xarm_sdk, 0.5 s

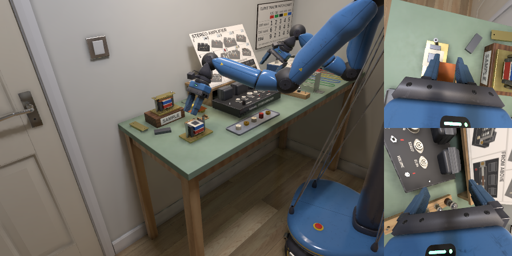R 480 -169 157, 56 7 -83, 80 -29 52, 94. L 646 385 104, 18 54 -82, 95 -32 0, 39. Base. Camera 94 1200 538, 50 -73 -47, -85 -53 -7
right.set_servo_cartesian([480.3, -168.5, 157.3, 147.7, -12.6, 78.0])
right.set_gripper_position(850)
left.set_servo_cartesian([646.4, 384.9, 104.0, 179.9, -34.7, 71.3])
left.set_gripper_position(356)
base.move(0.0, 0.0, 0.0)

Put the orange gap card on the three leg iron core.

right.set_servo_cartesian([480.3, -168.8, 157.2, 147.7, -12.6, 78.0])
left.set_servo_cartesian([625.7, 441.5, 106.5, 180.1, -34.9, 71.3])
left.set_gripper_position(332)
